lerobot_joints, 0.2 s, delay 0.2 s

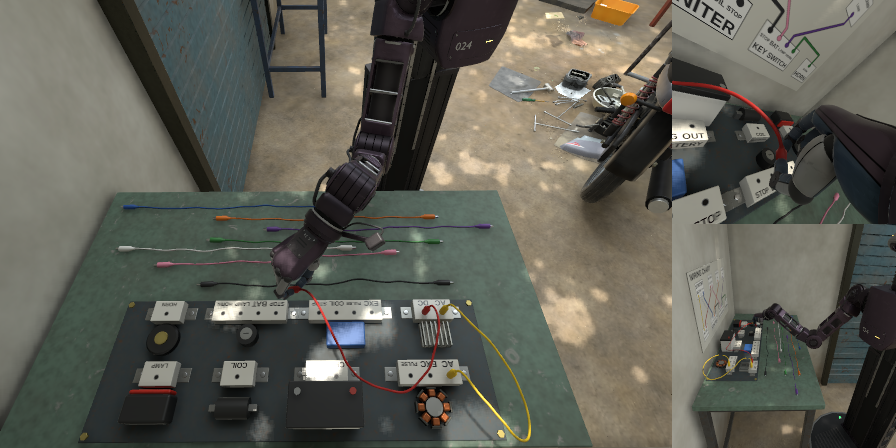R joints 25 16 30 98 -26 -78 28, 479 -511 122, 15 -26 -96, 37 -88 29, 2, tips 13 28 90, 16 47 92, 6 38 52, -9 36 46, -18 35 42. Torso joints 695. Base. Camera 704 -507 636, -54 17 -83, 31 95 0
{"j1.pos": 25.0, "j2.pos": 15.6, "j3.pos": 30.2, "j4.pos": 97.7, "j5.pos": -25.7, "j6.pos": -78.3, "j7.pos": 27.6, "grip.pos": 2, "thumb_x.pos": 13.5, "thumb_y.pos": 28.0, "thumb_z.pos": 90.4, "index_x.pos": 16.1, "index_y.pos": 46.9, "index_z.pos": 92.5, "middle_x.pos": 5.8, "middle_y.pos": 37.9, "middle_z.pos": 51.8, "ring_x.pos": -8.6, "ring_y.pos": 36.1, "ring_z.pos": 46.5, "little_x.pos": -18.4, "little_y.pos": 35.2, "little_z.pos": 42.5, "t1.pos": 694.9, "forward.pos": 0.0, "left.pos": 0.0, "turn_left.pos": 0.0}

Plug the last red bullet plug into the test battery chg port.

{"j1.pos": 40.2, "j2.pos": 6.6, "j3.pos": 35.4, "j4.pos": 78.7, "j5.pos": -38.2, "j6.pos": -66.0, "j7.pos": 62.2, "grip.pos": 0, "thumb_x.pos": 17.4, "thumb_y.pos": 50.8, "thumb_z.pos": 75.5, "index_x.pos": 20.3, "index_y.pos": 25.9, "index_z.pos": 74.4, "middle_x.pos": 5.8, "middle_y.pos": 37.9, "middle_z.pos": 52.8, "ring_x.pos": -8.8, "ring_y.pos": 36.3, "ring_z.pos": 46.0, "little_x.pos": -17.9, "little_y.pos": 34.4, "little_z.pos": 43.1, "t1.pos": 694.9, "forward.pos": 0.0, "left.pos": 0.1, "turn_left.pos": 0.0}
